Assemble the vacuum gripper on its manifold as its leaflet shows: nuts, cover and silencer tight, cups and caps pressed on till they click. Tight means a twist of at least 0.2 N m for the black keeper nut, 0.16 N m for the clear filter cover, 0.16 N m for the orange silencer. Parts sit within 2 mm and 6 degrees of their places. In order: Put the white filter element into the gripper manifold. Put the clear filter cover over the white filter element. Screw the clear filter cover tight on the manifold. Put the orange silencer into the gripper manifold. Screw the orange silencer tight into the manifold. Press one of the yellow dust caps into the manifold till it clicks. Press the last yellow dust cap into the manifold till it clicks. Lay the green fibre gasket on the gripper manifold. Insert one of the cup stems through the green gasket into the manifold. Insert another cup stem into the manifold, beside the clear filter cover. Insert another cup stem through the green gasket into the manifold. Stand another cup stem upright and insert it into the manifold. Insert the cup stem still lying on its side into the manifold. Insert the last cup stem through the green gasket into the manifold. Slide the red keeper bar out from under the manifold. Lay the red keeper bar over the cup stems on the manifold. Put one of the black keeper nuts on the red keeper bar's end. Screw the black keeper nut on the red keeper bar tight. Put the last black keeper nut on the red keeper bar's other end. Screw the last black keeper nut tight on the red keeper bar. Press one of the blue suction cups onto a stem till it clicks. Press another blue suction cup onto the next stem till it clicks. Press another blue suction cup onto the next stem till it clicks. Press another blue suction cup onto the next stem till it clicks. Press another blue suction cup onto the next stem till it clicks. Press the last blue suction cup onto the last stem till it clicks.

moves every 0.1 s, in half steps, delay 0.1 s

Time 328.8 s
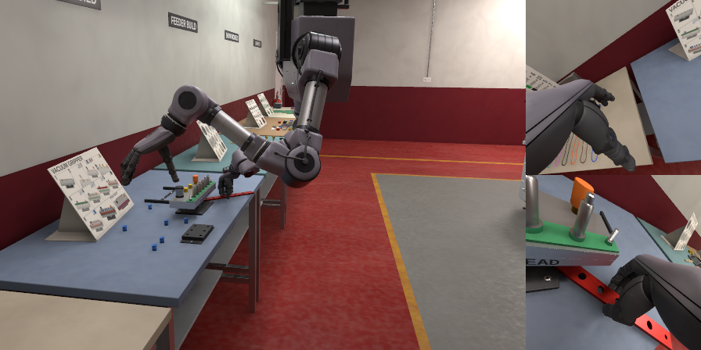C514 R456650750498600498440500580024t515528624i522567625m505567625r488566622l469563609e545566721 L430570520500600500599500511096t515512623i526395624m505394625r484394622l460398603e523563526

R528498504
R540498504
R551498507
R555498508
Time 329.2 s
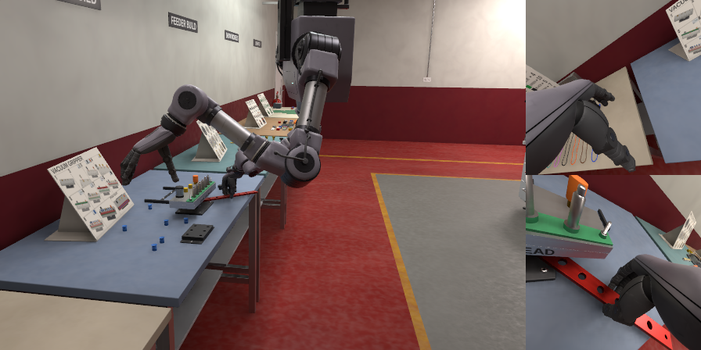C514 R462650751498600498440500580024t515528624i522567625m505567625r488566622l469563609e550563722 L429570520500600500599500511096t515512623i526395624m505394625r484394622l460398603e523563526

R561498509
R559498507
R548492501500498500500
R534480495500494500500
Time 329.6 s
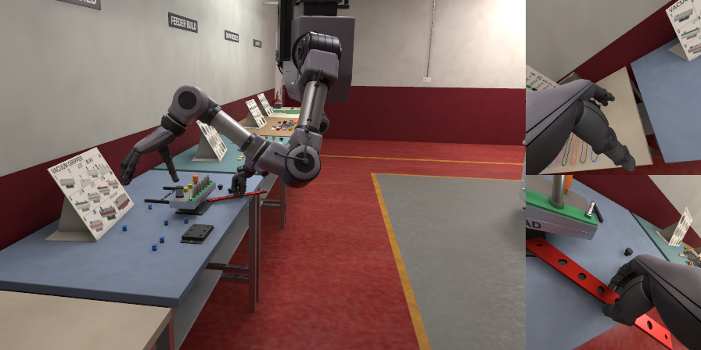C514 R474649752498600498440500580024t515528624i522567625m505567625r488566622l469563609e558558726 L430570520500600500599500511096t515512623i526395624m505394625r484394622l460398603e523563526

R510464485500486500500
R488448476500482500500
R465432467500476500500
R454426461500474500500
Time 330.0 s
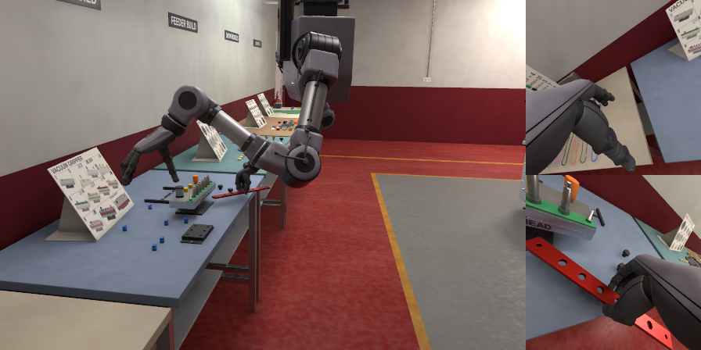C514 R477643749498600498433500575024t515528624i522567625m505567625r488566622l469563609e564552730 L430570520500600500599500511096t515512623i526395624m505394625r484394622l460398603e523563526

R449422458501472499500
R449422458501472499500
R449424458500472500500
R447424456500472500500
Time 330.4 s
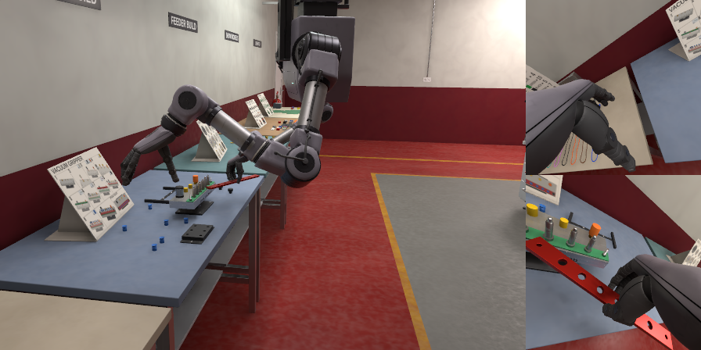C514 R467627741499600499420500561024t515528624i522567625m505567625r488566622l469563609e562546737 L430570519500600500599500511096t515512623i526395624m505394625r484394622l460398603e523563526

R443436452500472500500
R439452448501472499500
R431470442501472499500
R428484439500474500500
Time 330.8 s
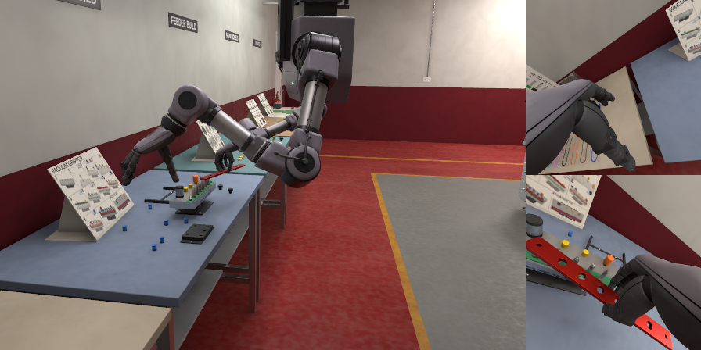C514 R455614731499600499410500543024t515528624i522567625m505567625r488566622l469563609e556547740 L430570520500600500599500511096t515512623i526395624m505394625r484394622l460398603e523563526

R427494437500474500500
R431500439500474500500
R438506446500478500500
R453510459500484500500
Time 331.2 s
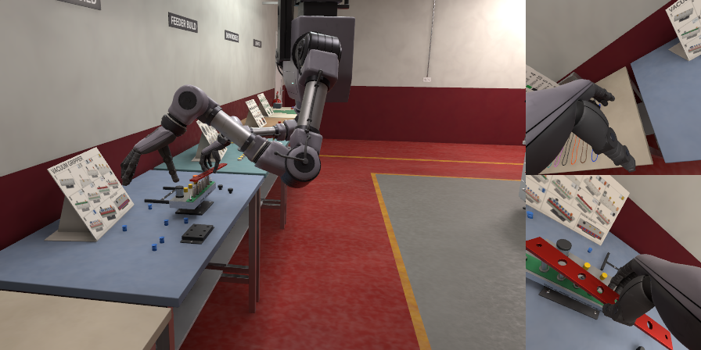C514 R441612719500600500403500526024t515528624i522567625m505567625r488566622l469563609e546563724 L430570520500600500599500511096t515512623i526395624m505394625r484394622l460398603e523564526

R472512477500490500500
R486510488500494500500
hold
R500502500
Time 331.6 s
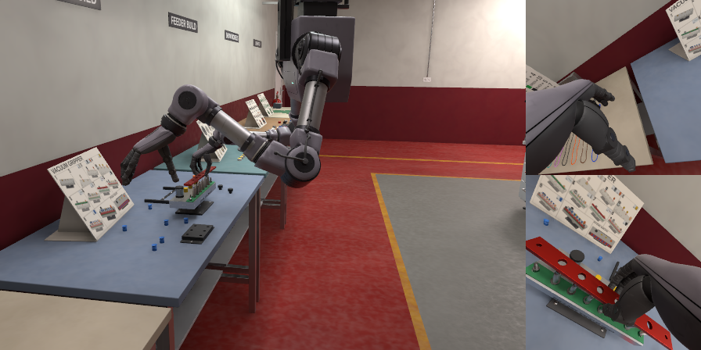C514 R434615713500600500401500517024t515528624i522567625m505567625r488566622l469563609e539570715 L430570520500600500599500511096t515512623i526395624m505394625r484394622l460398603e523563526

R500500500
hold
hold
R500502503500498500500
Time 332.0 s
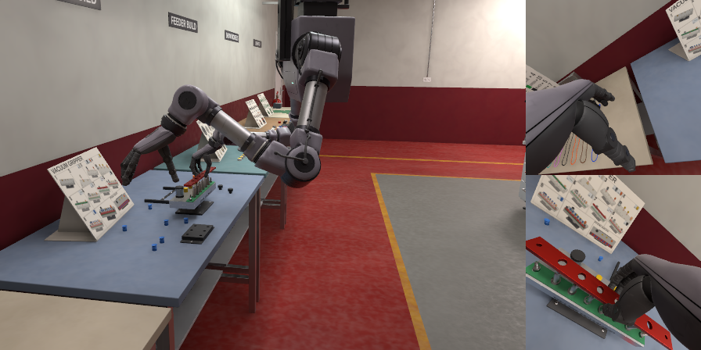C514 R434615712500600500401500517024t515528624i522567625m505567625r488566622l469563609e539570715 L430570520500600500599500511096t515512623i526395624m505394625r484394622l460398603e523563526

R500506503499494501500
R501510504497494500500t504532487
R500510503497494500500
hold
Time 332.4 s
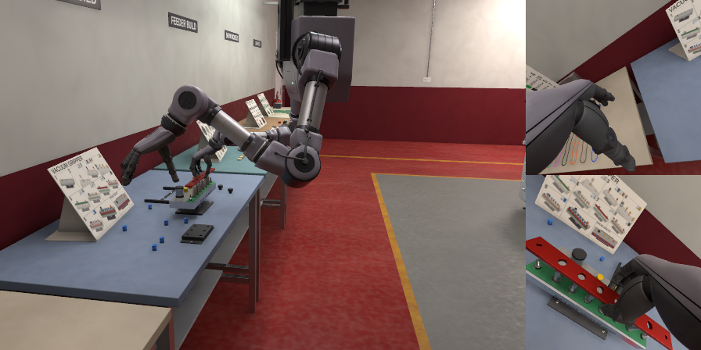C514 R434617713500600499401500514024t515528624i522567625m505567625r488566622l469563609e539569716 L430570520500600500599500511096t515512623i526395624m505394625r484394622l460398603e523563526

R500500500
hold
hold
R500500500500498500500
R500502500
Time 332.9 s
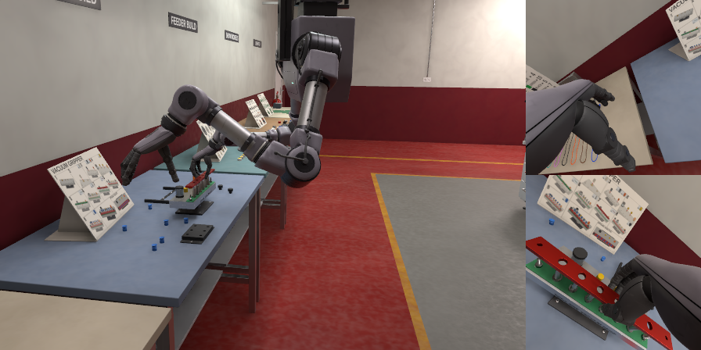C514 R434617713500600498401500513024t516528624i522567625m505567625r488566622l469563609e539569717 L430570520500600500599500511096t515512623i526395624m505394625r484394622l460398603e523563526

R500504500
hold
hold
R500500500
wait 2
R499500501
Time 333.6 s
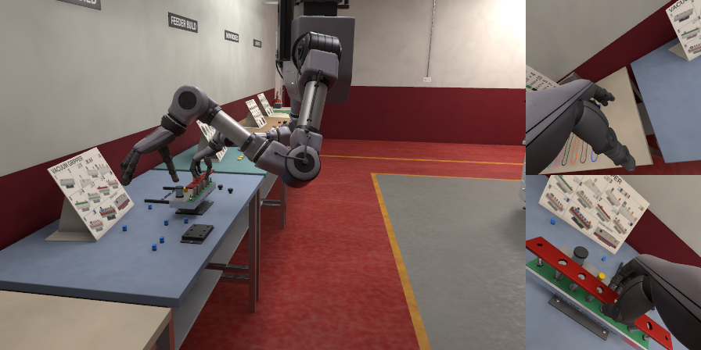C514 R434618713500600498401500512024t516528624i522567625m505567625r488566622l469563609e539569717 L430570520500600500599500511096t515512623i526395624m505394625r484394622l460398603e523563526

R499504501
R500508500
R500510500
R500512500
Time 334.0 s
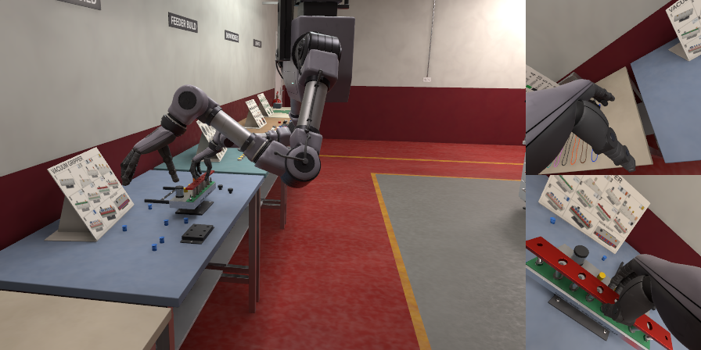C514 R434619713500600498401500512024t516528624i522567625m505567625r488566622l469563609e539569716 L430570520500600500599500511096t515512623i526395624m505394625r484394622l460398603e523563526

R500510500
R500510500
R500510500
R500512500
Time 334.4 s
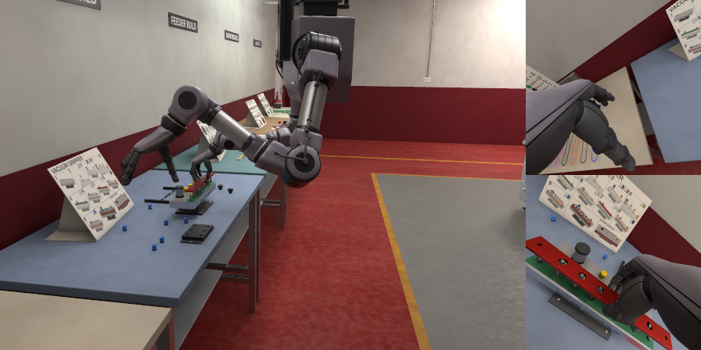C514 R434622713500600498401500512024t516528624i522567625m505567625r488566622l469563609e539569715 L430570520500600500599500511096t515512623i526395624m505394625r484394622l460398603e523563526

R500512500
R500510500
R500510500
R500510500
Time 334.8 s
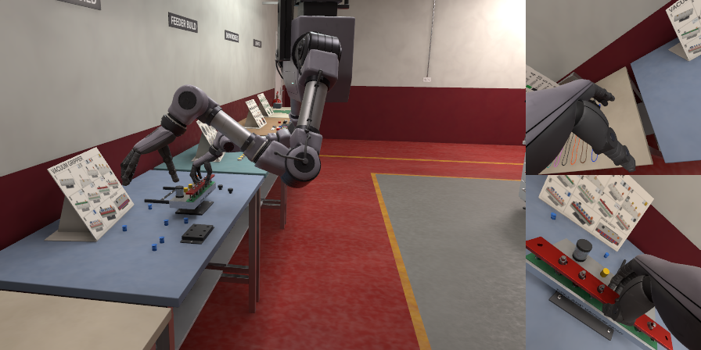C514 R434624713500600498401500512024t516528624i522567625m505567625r488566622l469563609e539570714 L430570520500600500599500511096t515512623i526395624m505394625r484394622l460398603e523563526

R500512500
R500512500
R500512500
R500510500
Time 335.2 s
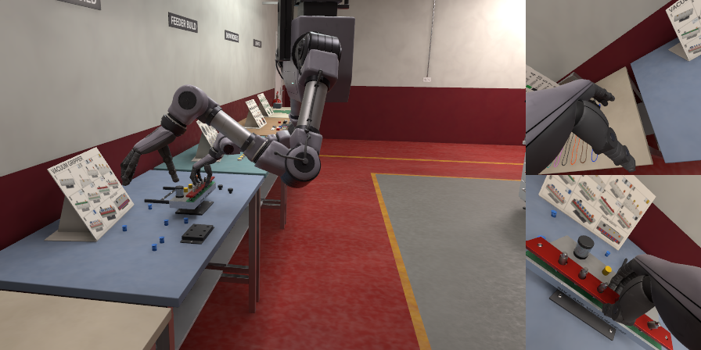C514 R434627713500600498401500512024t516528624i522567625m505567625r488566622l469563609e539571713 L430570520500600500599500511096t515512623i526395624m505394625r484394622l460398603e523563526

R500510500
R500510500
hold
hold
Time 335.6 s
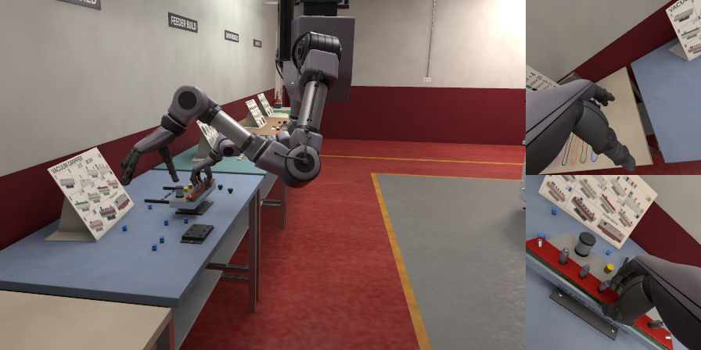C514 R434629713500600498401500512024t516528624i522567625m505566625r488566622l469563609e539571712 L430570520500600500599500511096t515512623i526395624m505394625r484394622l460398603e523563526

hold
R500500500499498499500t502524492i499486496m500493498r500496499
R500500500499496499500t501509498i500495499m500498499r500499500
R500500500500494500500t500499500i500501500m500501500r500501500
R500500500500494500500l500501500
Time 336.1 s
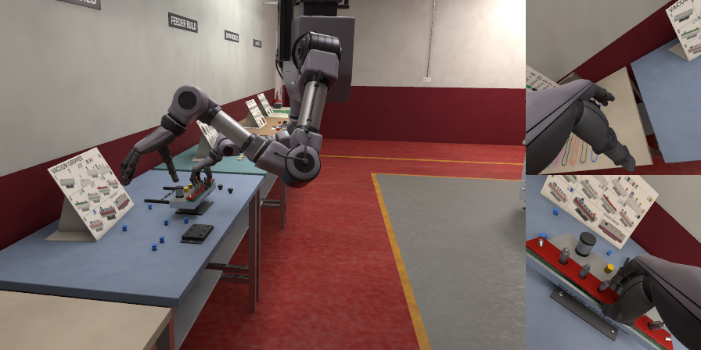C514 R434629713501600498400501510026t516527624i522567625m505567625r488566622l469563609e538571712 L430570520500600500599500511096t515512623i526395624m505394625r484394622l460398603e523563526

R500500500500494500500i500501500m500501500r500501500l500502500
Rt499500500m500501500r500502500
R500500500500496500500t500498500i500502500m500503500r500504500l499504500
R500500500500496500500t499493500i501506500m500506500r499507500l498507500
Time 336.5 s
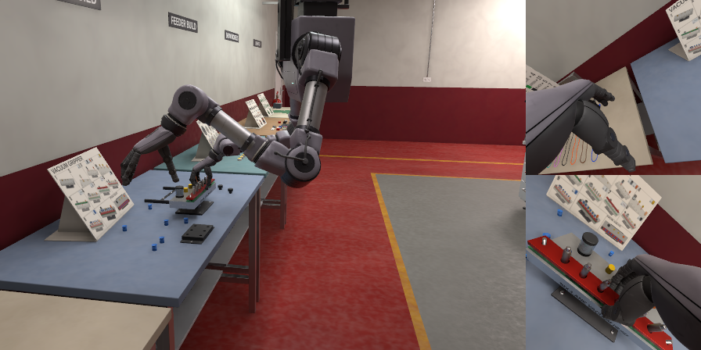C514 R434629713501600498400501507029t516525624i522569626m505568625r487567622l468564609e538570713 L430570520500600500599500511096t515512623i526395624m505394625r484394622l460398603e523563526

R499494501500496500500i501506500m500505500l498509500
R500484500t499496500i500503500m500502500r500503500
R500470500t499500500i500499500
R500462500t500499500i500501500m500502500r500502500l499503500
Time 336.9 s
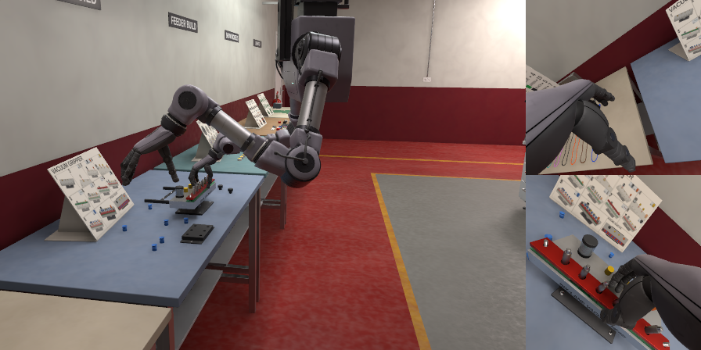C514 R434627713500600498400501504040t515519624i523575626m505573625r487574622l466574610e538570714 L430570520500600500599500511096t515512623i526395624m505394625r484394622l460398603e523563526

R500458500t500496500i500504500m500506500r499506500l499506500
R500462500t500492500i501508500m500509500r499509500l498508500
R500474500t500491500i501509500m500509500r499509500l498508500
R501486501
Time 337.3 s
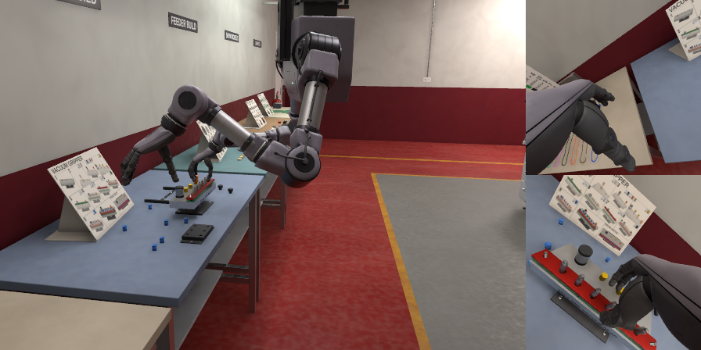C514 R434619713500600498400501504051t515514624i523580626m505580625r486581622l465581610e539568718 L430570520500600500599500511096t515512623i526395624m505394625r484394622l460398603e523563526

R500494500
hold
hold
hold
hold
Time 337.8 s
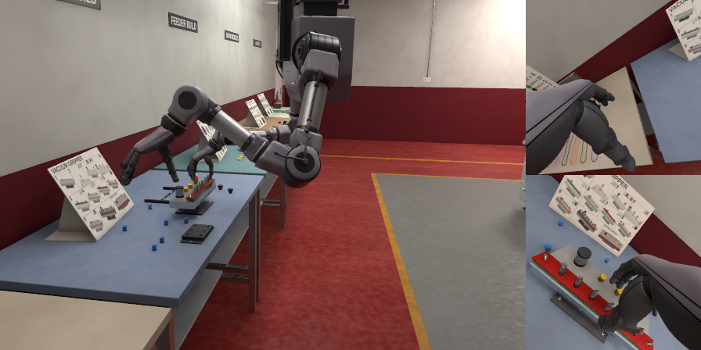C514 R434618713501600498400501504060t515509624i524584626m505584625r486584622l464584610e539567720 L430570520500600500599500511096t515512623i526395624m505394625r484394622l460398603e523563526

Rt500498501i500503501m500495499r500499500
Rt500491501i501510501m500479490r501484495l501493500
Rt500484500i501515500m500466472r503462478l506473494
Rt501482498i502516498m500467457r503460458l509454472
Rt501487498m500480465r501474451l507462455
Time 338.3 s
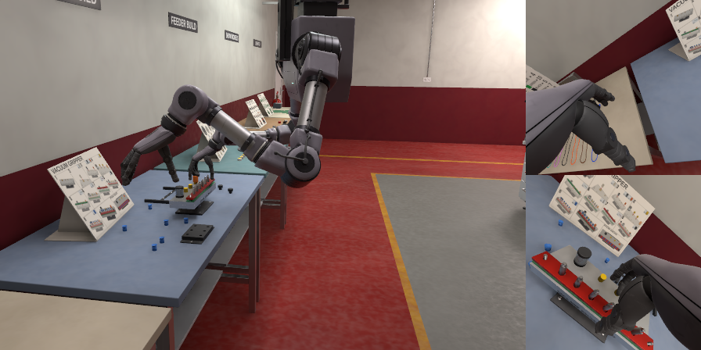C514 R434618713501600498400501504064t515497625i525597626m505556606r488556609l468566607e539567719 L430570520500600500599500511096t515512623i526395624m505394625r484394622l460398603e523563526

Rm500493481l503482458
Rm500498493
Rm500500495
R500500503t500501500i500494501m500500496l500500498
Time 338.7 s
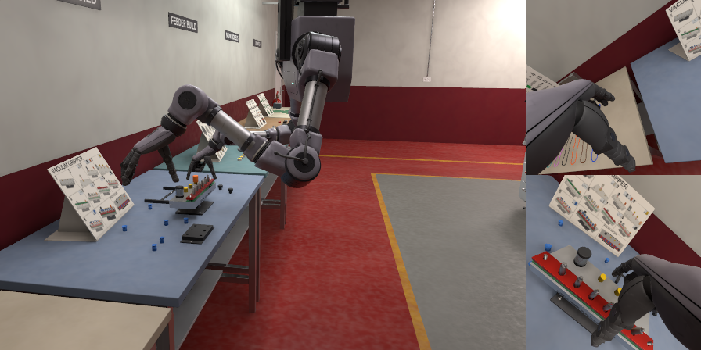C514 R434618713501600498400501504071t515488623i526604625m505543578r489540567l473537561e539567719 L430570520500600500599500511096t515512623i526395624m505394625r484394622l460398603e523563526

R500496517500496500500t500505501i499491501l500500499
R499492537500490500500t500508501i499489501m500500499
R500484572501482501500t499510501i499490500
R500480599500474500500t499511500i499490500
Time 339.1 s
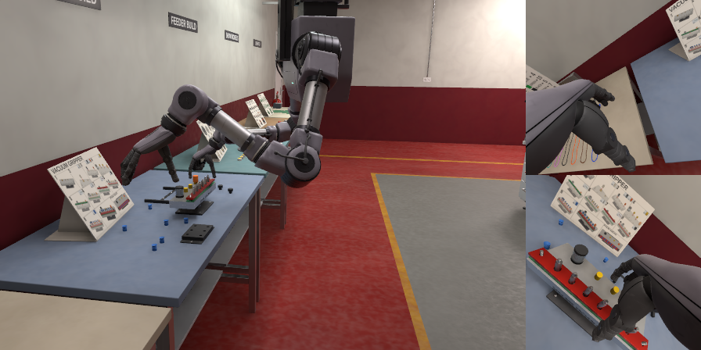C514 R433617718501600498400501500060t516494624i525594626m505543575r489540567l473537560e539564725 L430570520500600500599500511096t515512623i526395624m505394625r484394622l460398603e523563526

R500478622500468500500t500511500i499489500
R501478626500464500500t500511500i499489500
R514494616500466500500t500511500i499489500
R530514601500468500500t500511500i499490500
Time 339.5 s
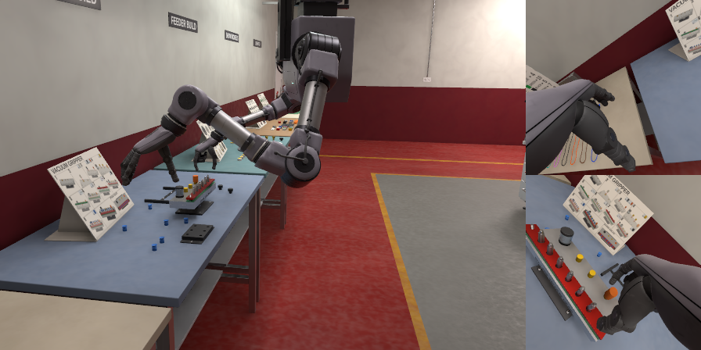C514 R434613742501600499403501476040t515507624i524580626m505543575r489540567l473537560e534538753 L430570520500600500599500511096t515512623i526395624m505394625r484394622l460398603e523563526

R547540585500470500500t500511500i500495500
R559554574501470501500t500501500i500498500
R569568567500468500500t501511499i499486497m500500498r500500498l500501498
R576574568500466500500t500498500i500499500m500500499r500500499l500500499
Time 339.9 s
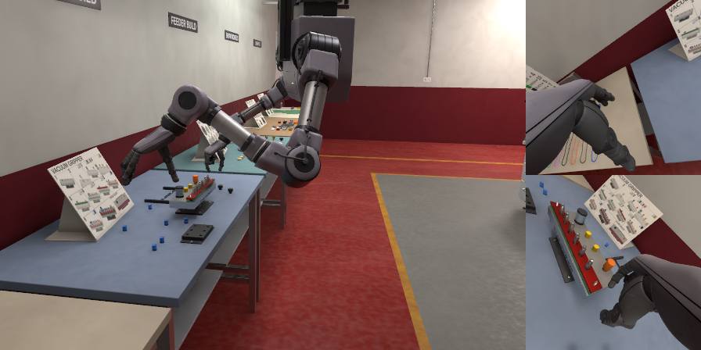C514 R444621759500600500410500456027t515517624i523573626m505543574r489540566l473537560e529523761 L430570520500600500599500511096t515512623i526395624m505394625r484394622l460398603e523563526

R572574561500468500500t500502500m500500501
R560566551500472500500t499500500m500500501r500500501l500500501
R542556535500480500500t500502500
R524538519500488500500
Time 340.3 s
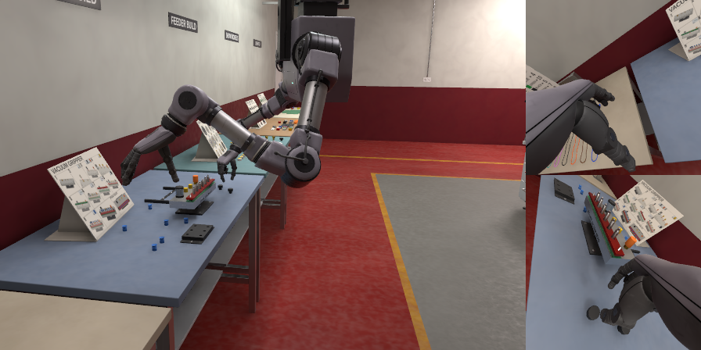C514 R458636771500600500421500438023t515520624i523572626m505543574r489540566l473538559e527534756 L430570520500600500599500511096t515512623i526395624m505394625r484394622l460398603e523563526

R513522507
R504508504501498499500
hold
hold
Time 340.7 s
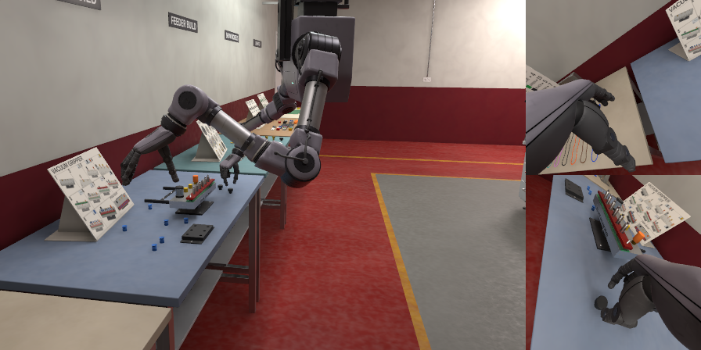C514 R460640773500600500424500435022t515521624i523572626m505543574r489540566l473538559e524539753 L430570520500600500599500511096t515512623i526395624m505394625r484394622l460398603e523563526

hold
R500508500
R500516500
R499528499
R499534501t500501500i500498500
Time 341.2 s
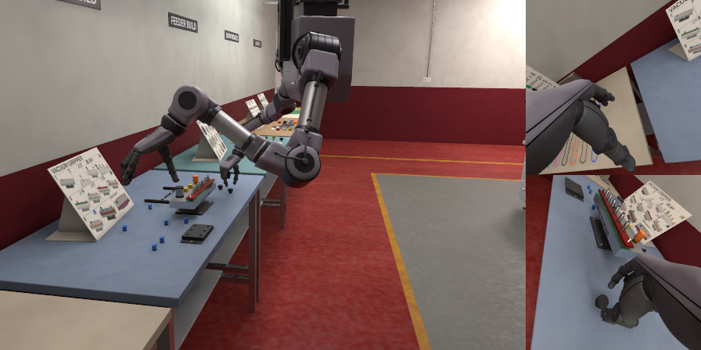C514 R460641773500600500424500435022t515521624i523572626m505543574r489540566l473538559e523541752 L430570520500600500599500511096t515512623i526395624m505394625r484394622l460398603e523563526

R499532499t500505500i500495500
R500522500t500508500i499491500
R501510501t500510500i500495500
R500504500t500504500i500495500
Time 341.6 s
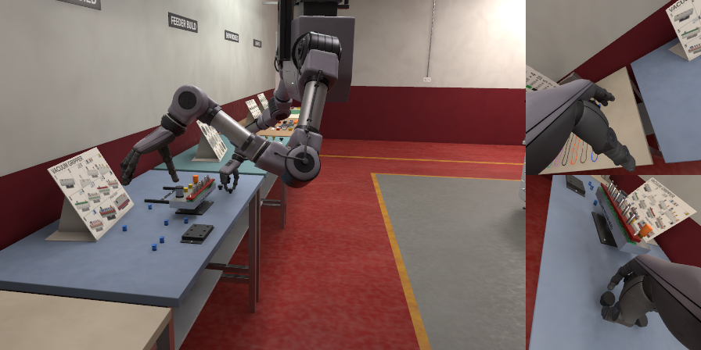C514 R460647773500600500424500435016t515525624i522568626m505543574r489540566l473538559e518546747 L430570520500600500599500511096t515512623i526395624m505394625r484394622l460398603e523563526

Rt500499500
Rt500504498i499491497m500500499r500500499l500500499
Rt501512496i499486495m500500497r500500497l500500497
Rt502517495i499484494
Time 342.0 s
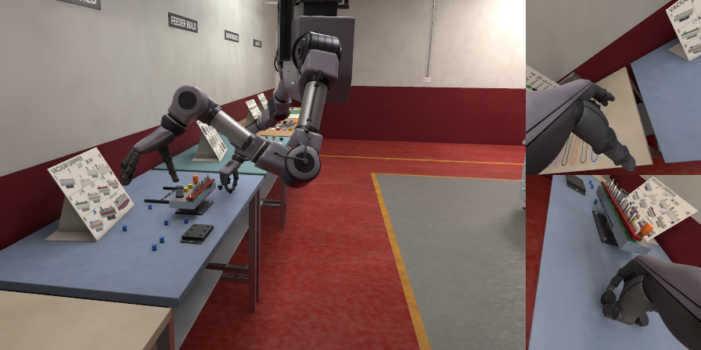C514 R460648773500600500424500435011t515527624i522563625m505543574r489540566l473538559e517547747 L430570520500600500599500511096t515512623i526395624m505394625r484394622l460398603e523563526

Ri499486495m500500497r500500497
R500496500t503517496m500500497r500500497l500500498
R500490500i499485495m500500497l500500498
R500488500m500500497r500500497l500500498
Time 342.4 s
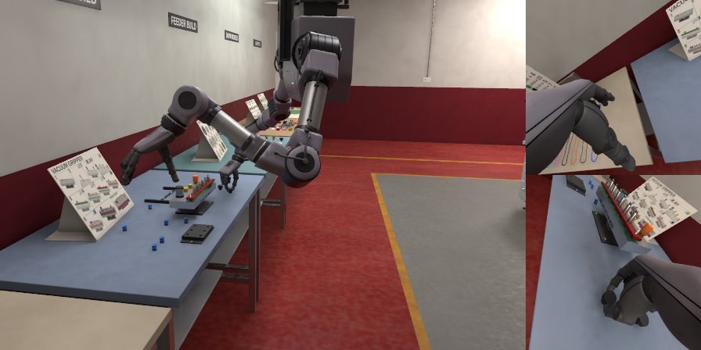C514 R460647773500600500424500435010t514529624i522562625m505544570r489540562l473538556e518547747 L430570520500600500599500511096t515512623i526395624m505394625r484394622l460398603e523563526

R500488500m500500497r500500497l500500498
R499490501
R501492501t504515495m500500497r500501497l500501498
R500496500
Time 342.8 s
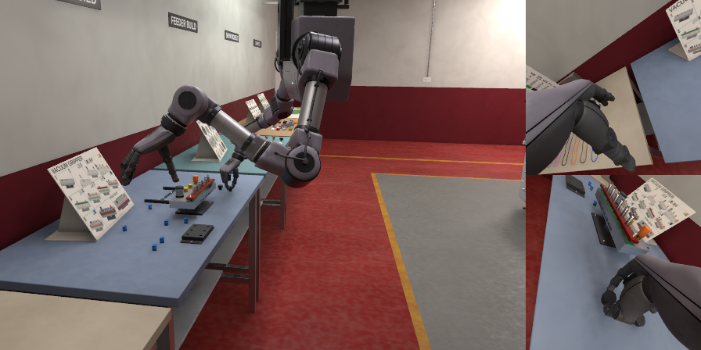C514 R460645773500600500424500435009t514529624i522563625m505544566r489540558l473538554e520545749 L430570520500600500599500511096t515512623i526395624m505394625r484394622l460398603e523563526

hold
Rm500501498r500501499l500501498
hold
B500501500
B499510499
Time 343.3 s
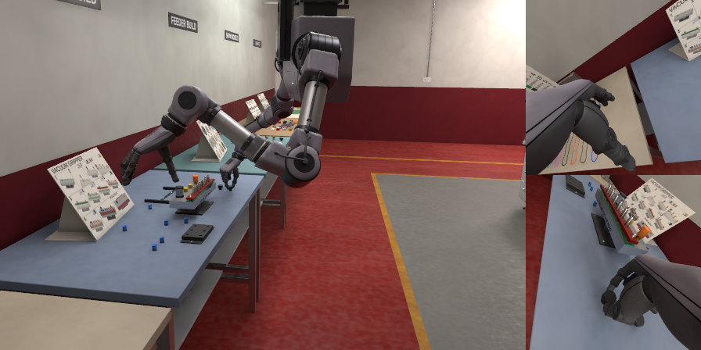C514 R460645773500600500424500435010t515529624i522563625m505545563r488542556l472539551e521544749 L430570520500600500599500511096t515512623i526395624m505394625r484394622l460398603e523563526

B498525497
B496540496
B495549495
B495546495
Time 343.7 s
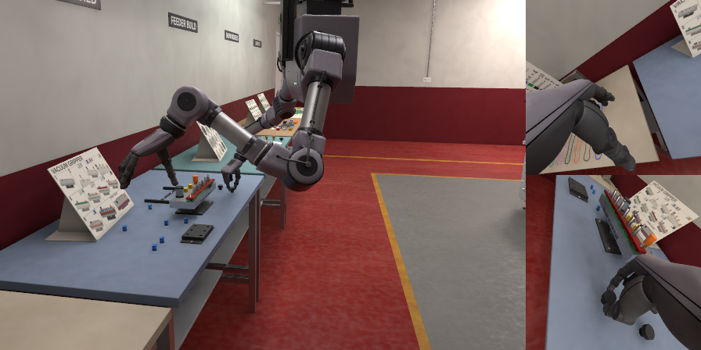C514 R463645763500600500423500436010t515529624i522563625m505545563r488542556l472540551e523544740 L431570509500600500599500511096t515512623i526395624m505394625r484394622l460398603e524564518

B497536496
B498518498
hold
hold
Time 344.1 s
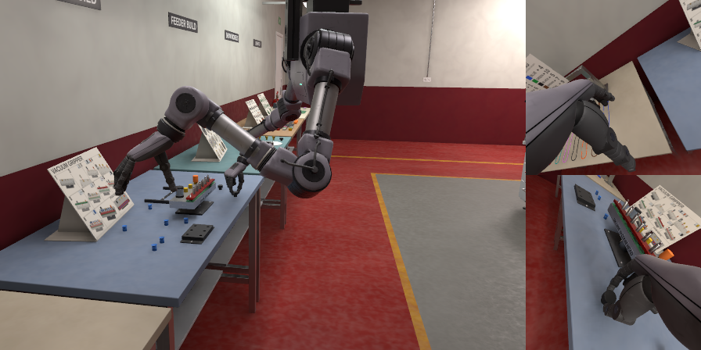C514 R467645750500600500423500437010t515529624i522563625m505545563r488542556l472540551e528544726 L433570497500600500600500510096t515512623i526395624m505394625r484394622l460398603e527563503

R500498503
hold
hold
hold
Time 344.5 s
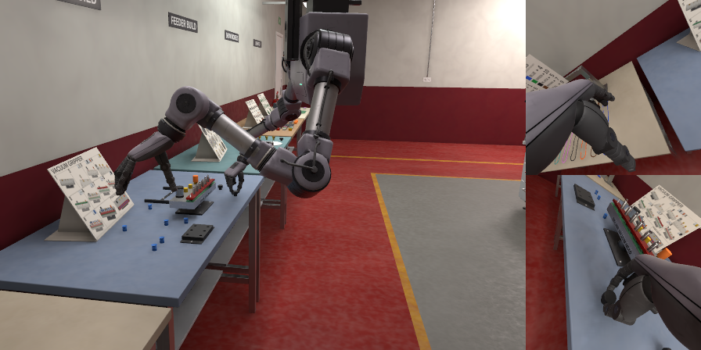C514 R467645752500600500423500437010t515529624i522563625m505545563r488542556l472540551e528544726 L433570499500600500600500510096t515512623i526395624m505394625r484394622l460398603e527563503

R495492489500498500500
R486484474500494500500
R474470456500488500500
R465460437500484500500
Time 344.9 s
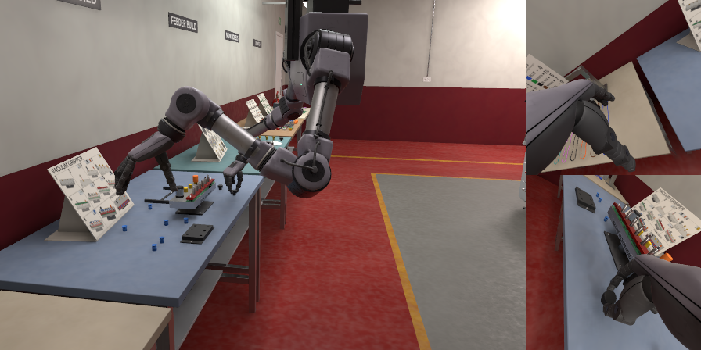C514 R466643748500600500424500435010t515529624i522563625m505545563r488542556l472540551e530543727 L433570499500600500600500510096t515512623i526395624m505394625r484394622l460398603e527563503

R455448418500482500500
R451442405500478500500
R447438404499478501500
R447438401499476501500
